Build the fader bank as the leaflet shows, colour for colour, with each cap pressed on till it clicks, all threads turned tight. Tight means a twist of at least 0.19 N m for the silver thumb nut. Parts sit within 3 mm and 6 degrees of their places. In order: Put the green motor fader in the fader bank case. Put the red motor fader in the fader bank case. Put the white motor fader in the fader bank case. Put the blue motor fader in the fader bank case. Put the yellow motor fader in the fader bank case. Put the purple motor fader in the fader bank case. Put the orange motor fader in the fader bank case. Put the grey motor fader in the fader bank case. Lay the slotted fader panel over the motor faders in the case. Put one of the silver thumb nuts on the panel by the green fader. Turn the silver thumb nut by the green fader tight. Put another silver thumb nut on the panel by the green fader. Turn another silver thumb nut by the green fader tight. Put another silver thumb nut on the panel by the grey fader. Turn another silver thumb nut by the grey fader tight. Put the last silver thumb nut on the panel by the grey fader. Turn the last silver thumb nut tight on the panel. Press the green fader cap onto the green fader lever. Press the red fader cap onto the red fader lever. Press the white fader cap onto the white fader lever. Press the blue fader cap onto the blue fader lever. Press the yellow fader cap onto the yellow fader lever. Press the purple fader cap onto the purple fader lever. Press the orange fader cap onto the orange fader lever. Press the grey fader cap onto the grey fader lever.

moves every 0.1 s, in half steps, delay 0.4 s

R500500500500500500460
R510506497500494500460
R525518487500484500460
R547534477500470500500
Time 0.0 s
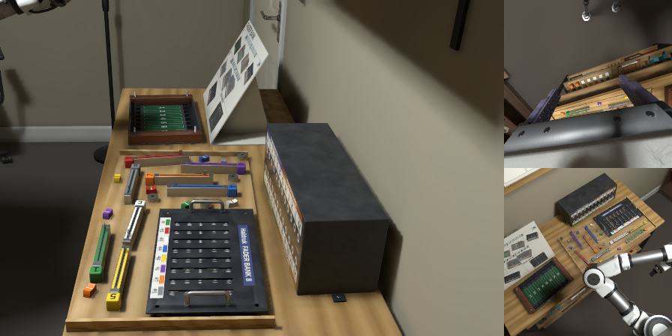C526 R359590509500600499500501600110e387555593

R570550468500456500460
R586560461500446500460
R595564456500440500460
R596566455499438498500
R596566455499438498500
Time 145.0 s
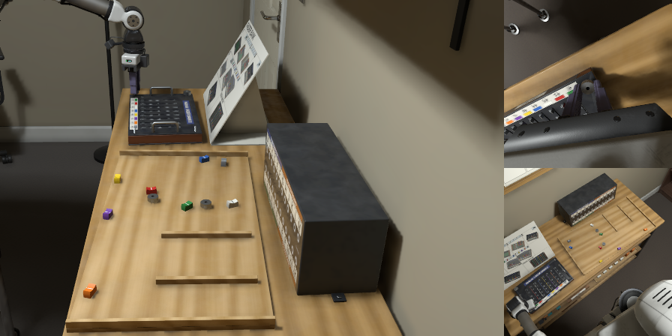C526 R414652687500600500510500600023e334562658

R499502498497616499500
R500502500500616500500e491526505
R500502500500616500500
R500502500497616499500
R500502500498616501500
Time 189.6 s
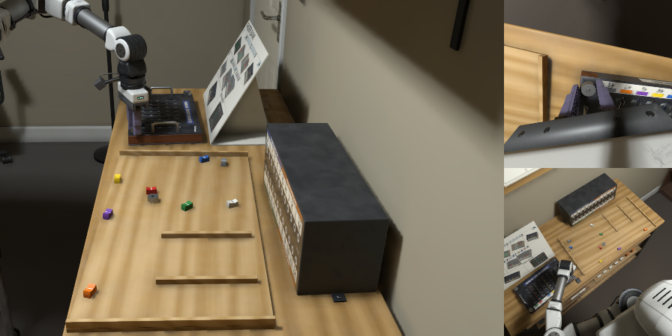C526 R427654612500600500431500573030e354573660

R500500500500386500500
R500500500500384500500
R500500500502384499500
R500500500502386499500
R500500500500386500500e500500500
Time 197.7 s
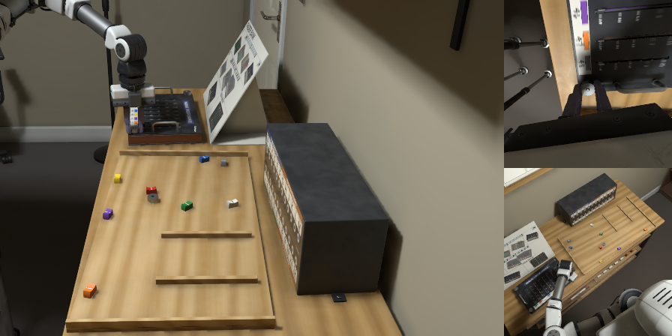C526 R427654612500600500599500512023e355569659

R503500501499616498500
R503500501499616498500e497512502
R504500500500614500500
R504500500498614501500
R504500500497616499500
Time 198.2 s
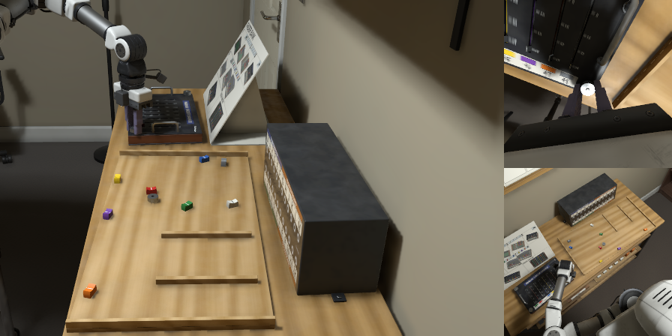C526 R427654612500600500557500418023e354570659

R504500500497616499500
R503500498497616499500
R503500498497616499500
R503498498497616499500
R503498498497614499500
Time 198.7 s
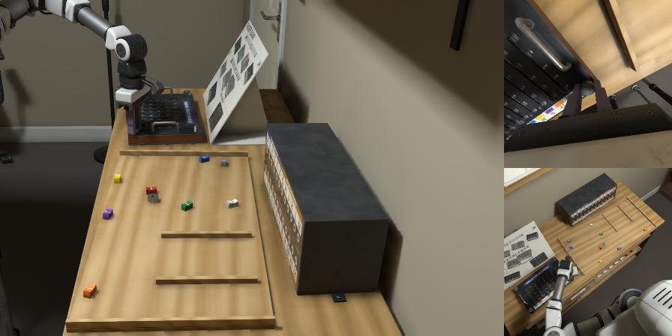C526 R427654612499600500454500411023e354571660

R502498496497614499500
R502498496498616501500e499510503
R501498497498616501500
R501498497498616501500
R501498497498616501500
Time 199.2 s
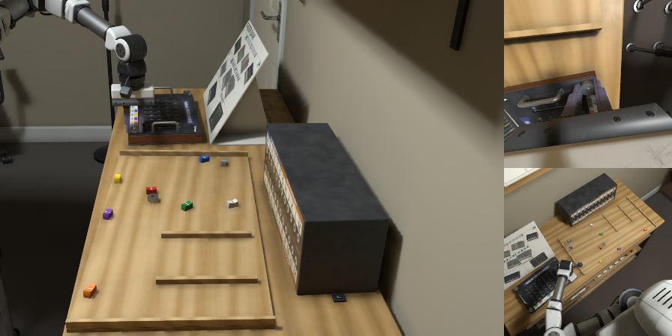C526 R427654612500600500400500500023e354572660

R501498497498614501500
R501498497498614501510
R501498497498616501508
R499498498498600501500
R500500500500518500500
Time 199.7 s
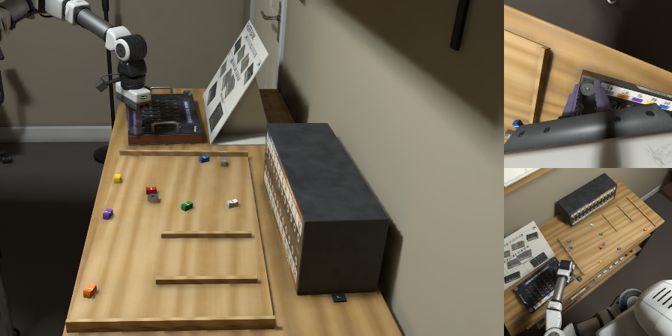C526 R427654612500600500454500589023e354573660

R501500502500432500500
R500500500500392500500e498504501
R500500500500384500500
R500500500502386499500
R500500500502386499500
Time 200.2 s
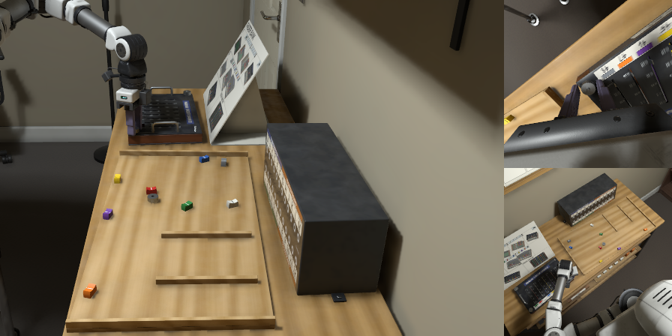C526 R427654612500600500511500599031e354573660

R500500500500384500500
R500500500500384500500
R500500500500386500500
R500500500500386500500e498504501
R498500501500384500500
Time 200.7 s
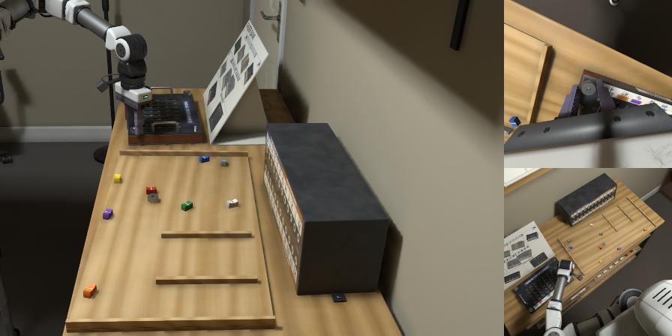C526 R427654612500600500418500557031e354573660

R500500500500384500500
R500500500500386500500
R500500500500386500500
R500500500502384499500
R500500500503384501500e503502501
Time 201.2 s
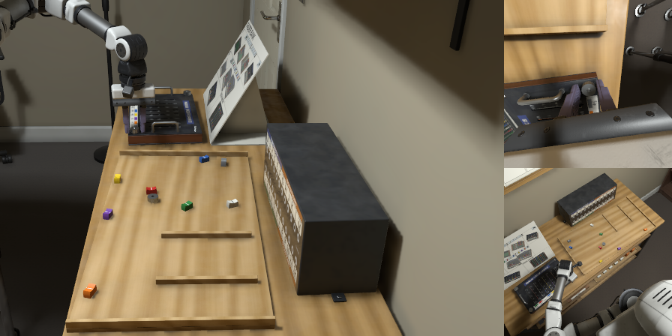C526 R427654612500600500412500453031e354572660

R500500500500386500500
R500500500500386500500
R500500500500384500500
R500500500500384500500
R500500500500386500500
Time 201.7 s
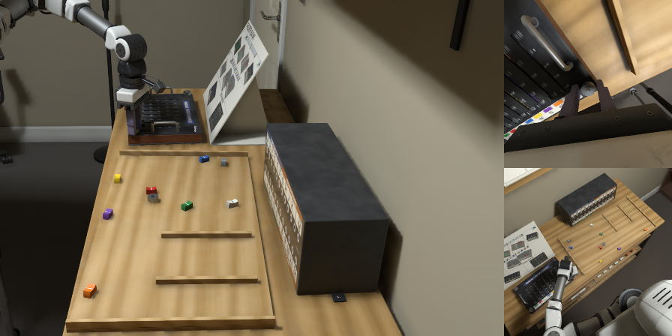C526 R427654612500600500501500400031e354572660

R500500500503386501500
R500500500503386501500
R500500500500384500469
R500500500500384500500
R500500500500400500500e500502500
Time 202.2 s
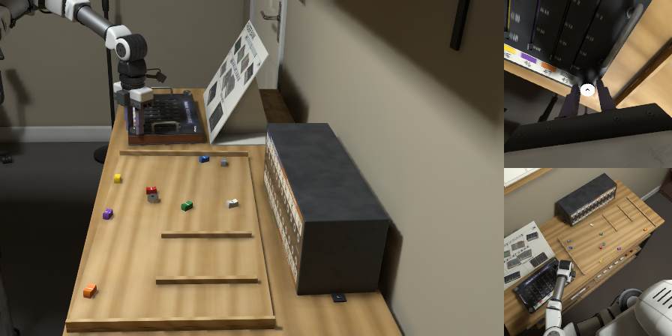C526 R427654612500600500589500454031e355569659

R500500500500480500500
R502500499500566500500
R502500499499606498500
R502500499499614498500
R502500499500614500500
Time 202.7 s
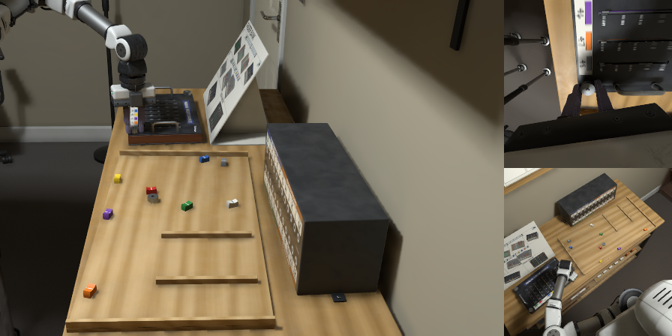C526 R427654612500600500589500546024e355569659

R502500499500612500500
R502500499500612500500
R502500499498612501500
R502500499498612501500e498514504
R502500499499612498500
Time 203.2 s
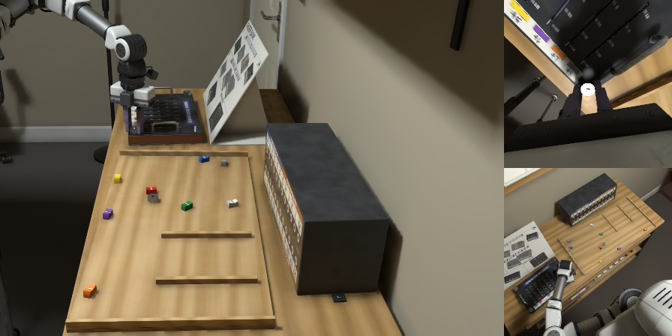C526 R427654612500600500588500452023e354569659

R502500499499612498500
R502500499497612499500
R502500499498612501500
R502500499498612501500
R502500499498614501500
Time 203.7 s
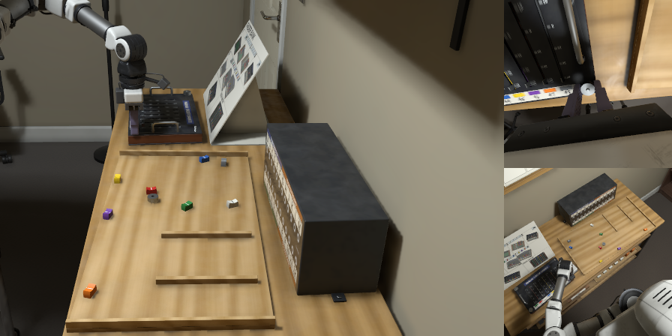C526 R427654612500600500502500400023e354571660

R502500499497614499500
R502500499497612499500
R502500499498612501500e497508502
R502500499500612500500
R502498499500612500500
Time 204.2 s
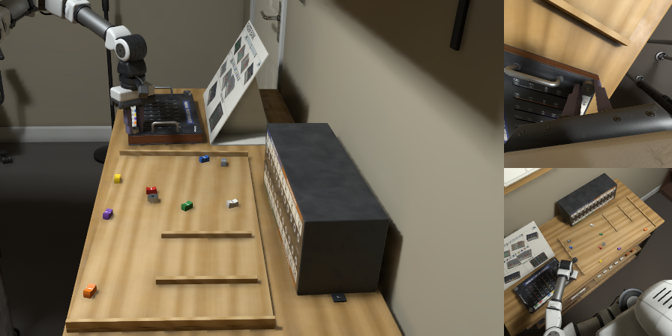C526 R427654612500600501414500450023e354572660

R502498499498612501500
R502498499498612501500
R502498499500614500500
R502498499499614498500
R502500499499614498500
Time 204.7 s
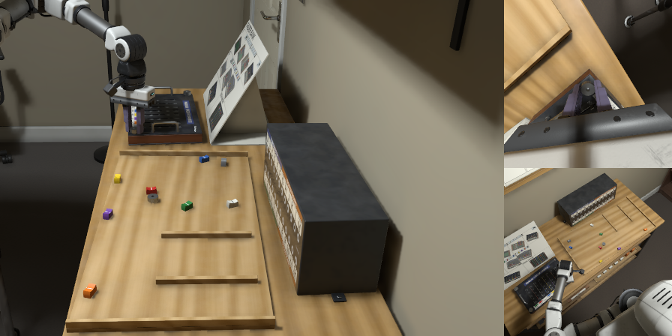C526 R427654612500600500414500550023e353573660

R502500499500606500500
R499500498500568500500
hold
R500500500500504500500
hold
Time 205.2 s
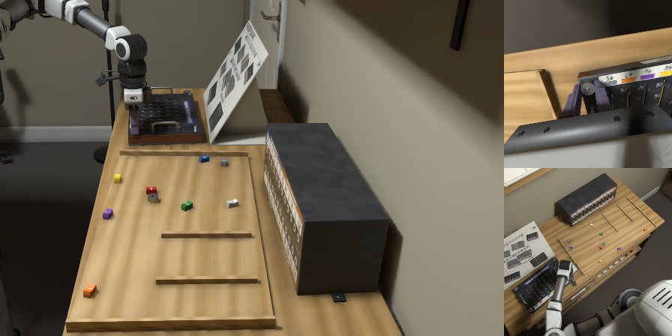C526 R427654612500600500500500600024e354574660

R500500500500504500500
R500500500500518500500
R500500500500532500500
R500500500500526500500
hold
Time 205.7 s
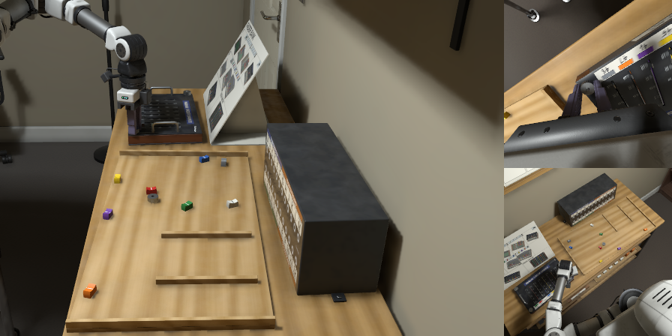C526 R427654612500600500520500598023e354574660

hold
R500500500500502500510
hold
hold
hold
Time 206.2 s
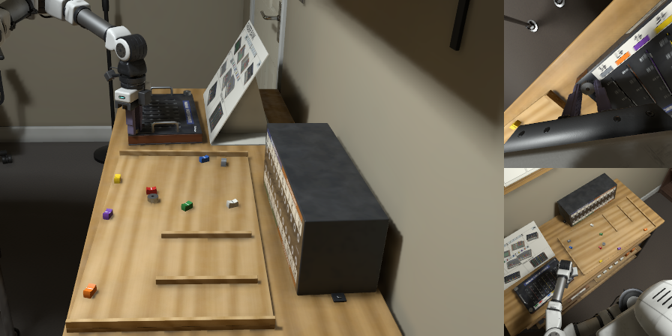C526 R427654612500600500535500594023e354574660

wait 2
R500496500
R500476500
R501454497500496500503
R506442478500480500500
R512444458500460500500
